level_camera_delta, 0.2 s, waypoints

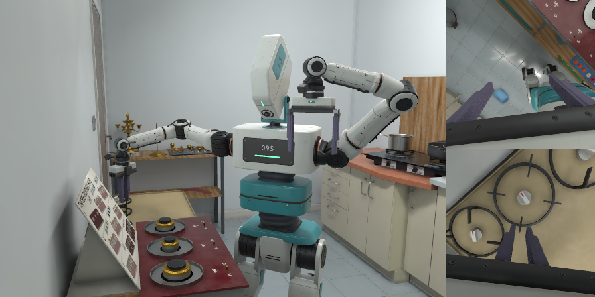R -465 550 1754, 0 100 0, 52 0 85, 24. L 283 222 1230, 0 100 -1, -90 1 44, 128. Base. Camera 638, 0 18 98, 100 1 0

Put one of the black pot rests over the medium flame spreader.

R499524499500501500500 L500500500 B500500500
